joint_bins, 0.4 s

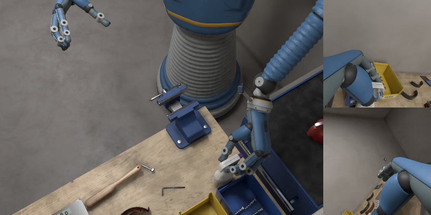R joints 143 11 -41 139 -54 95 82, 581 -391 1259, 59 75 -29, 81 -53 26, 154, tips 26 -17 196, 37 167 199, 7 168 200, -22 168 194. L joints 121 27 28 94 21 31 10, 925 237 1101, 54 -56 -62, -72 -70 0, 18, tips 26 -53 197, 36 -97 200, 7 -98 199, -22 -92 194. Torso joints 347. Camera 1422 159 2448, -44 -14 -89, -24 97 -3

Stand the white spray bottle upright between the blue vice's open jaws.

128 128 128 128 128 128 128 255 128 128 128 128 128 128 128 128 128 128 128 128 163 117 114 139 160 116 118 6 128 128 128 128 128 128 128 128 128 128 128 128 128
